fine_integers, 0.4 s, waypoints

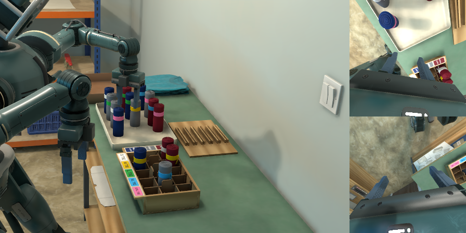R 329 -297 281, 0 0 -100, 0 100 0, 110. L 323 367 180, 1 -1 -100, 96 -28 1, 54. Base. Camera 669 -1400 921, -9 91 -40, 99 12 6
32909,-29735,28065,-3,-31408,-23,11000,32342,36720,17965,25059,18753,25,5389,0,0,0

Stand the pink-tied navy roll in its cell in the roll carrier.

32923,-29748,28088,-1,-31412,-8,11000,27292,45255,14953,25093,18794,2,5389,-1,11,0
